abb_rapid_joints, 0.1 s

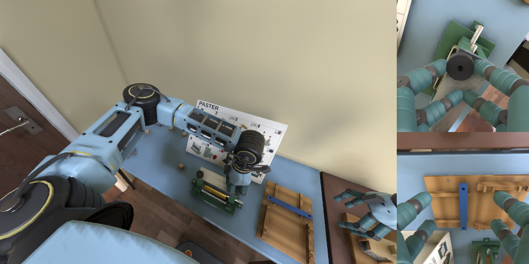R joints 72 74 -81 101 96 -77 -155, 456 -325 141, 0 24 -97, -100 0 0, 66, tips 19 -41 131, 19 41 131, -19 41 131, -19 -41 131. L joints 92 25 -101 113 -93 80 -65, 374 25 148, 1 0 -100, -89 -45 -1, 24, tips 19 17 131, 19 -23 131, -19 -6 127, -19 6 127. Torso joints 714. Base. Camera 125 37 636, 62 34 -71, 48 -88 0
T_ROB_R: MoveAbsJ [72.3,73.5,-80.7,100.8,96.3,-76.8,-154.7], vmax, fine, tool0;
T_ROB_R: g_MoveTo 66.1;
T_ROB_R: Set_thumb [18.7,-41.2,130.7];
T_ROB_R: Set_index [18.6,41.0,131.0];
T_ROB_R: Set_middle [-18.6,41.3,131.1];
T_ROB_R: Set_ring [-18.6,-41.2,131.0];
T_ROB_L: MoveAbsJ [91.6,24.6,-101.0,112.6,-93.3,79.7,-64.9], vmax, fine, tool0;
T_ROB_L: g_MoveTo 23.5;
T_ROB_L: Set_thumb [18.7,17.2,130.9];
T_ROB_L: Set_index [18.6,-22.6,131.3];
T_ROB_L: Set_middle [-18.6,-6.3,126.7];
T_ROB_L: Set_ring [-18.6,6.4,126.9];
Set_torso [713.9];
Set_base [0.0,0.0,0.0];

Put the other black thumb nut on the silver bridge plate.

T_ROB_R: g_MoveTo 66.5;
T_ROB_R: Set_thumb [18.7,-41.3,130.7];
T_ROB_R: Set_index [18.6,40.9,131.1];
T_ROB_R: Set_middle [-18.6,41.5,131.2];
T_ROB_R: Set_ring [-18.6,-41.7,131.0];
T_ROB_L: MoveAbsJ [91.7,24.5,-101.3,110.1,-92.5,79.6,-107.6], vmax, fine, tool0;
T_ROB_L: g_MoveTo 8.4;
T_ROB_L: Set_thumb [18.6,5.5,126.9];
T_ROB_L: Set_index [18.6,-2.2,124.3];
T_ROB_L: Set_middle [-18.6,-1.6,124.7];
T_ROB_L: Set_ring [-18.6,2.5,125.7];
